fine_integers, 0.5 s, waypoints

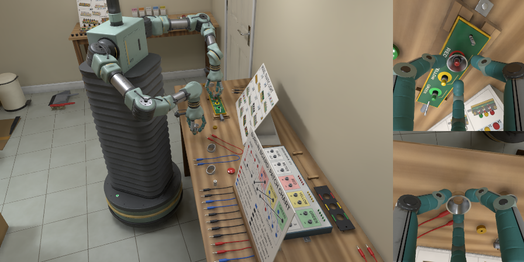R 476 -115 57, 1 0 -100, -10 100 0, 23, tips 0 -20 146, 17 10 146, -17 10 146. L 457 272 76, 0 0 -100, 2 100 0, 41, tips 0 29 147, 25 -14 146, -25 -14 146. Base. Camera 1000 -1351 1016, -31 75 -58, 93 36 -4
47608,-11545,5651,-1540,31306,52,2335,0,-1974,14587,1684,965,14637,-1725,988,14646,45691,27198,7616,-276,-31413,-30,4121,0,2869,14650,2469,-1401,14640,-2489,-1437,14650,0,0,0

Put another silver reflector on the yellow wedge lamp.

51101,-10630,11398,-4036,31116,36,850,0,-1546,14410,1007,607,14362,-1013,641,14349,45715,27222,7597,-275,-31413,-37,4120,0,2834,14644,2478,-1409,14634,-2491,-1457,14643,0,0,2
